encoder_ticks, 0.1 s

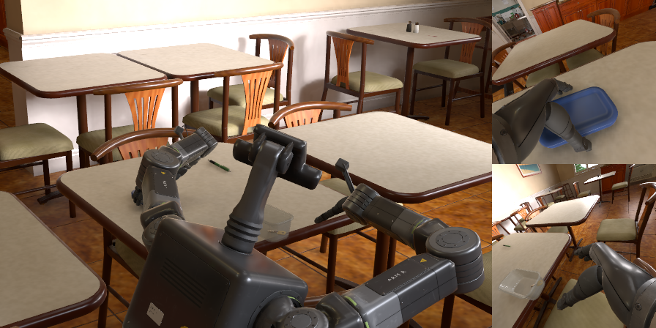R joints 129 10 -95 93 -119 38 -63, 591 212 852, -9 78 -61, 99 11 -1, 96, tips 15 -12 123, 21 106 124, 4 106 125, -13 107 122, -28 104 102. L joints -44 112 54 38 68 -111 148, 388 783 750, -8 36 -93, 100 1 -8, 96, tips 15 19 119, 21 -110 123, 4 -113 121, -12 -114 118, -28 -111 98. Torso joints 52. Camera -527 -943 1559, 55 76 -34, 81 -58 2
3515,2162,965,3106,694,2483,1336,96,15,-12,123,21,106,124,4,106,125,-13,107,122,-28,104,102,1544,3326,2662,2486,2823,780,3736,96,15,19,119,21,-110,123,4,-113,121,-12,-114,118,-28,-111,98,52

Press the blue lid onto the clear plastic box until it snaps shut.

3515,2162,965,3105,694,2482,1336,96,15,-12,123,21,106,124,4,106,125,-13,107,122,-28,104,102,1539,3327,2662,2482,2826,784,3734,96,15,20,119,21,-113,119,4,-114,121,-12,-114,118,-28,-110,98,52
